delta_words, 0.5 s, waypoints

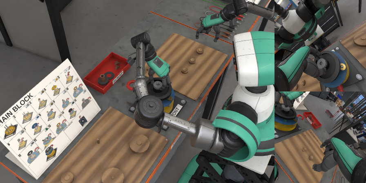R 331 944 1104, -1 100 0, -97 -1 24, 47, tips 15 4 124, 15 89 126, 7 43 74, -10 40 66, -21 39 59. L 92 1007 867, 0 100 0, -83 0 55, 33, tips 16 -22 124, 24 -69 125, 6 -70 125, -10 -43 56, -22 -42 51. Base. Camera 2048, 0 77 63, 100 0 0

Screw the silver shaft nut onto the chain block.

R near 1 open 1t500500500i500500500m500500500r500500500l500500500 L right 2 near 1 ccw 30 open 7t501503500i500497501m500497500r500501500l501501500 B500501500
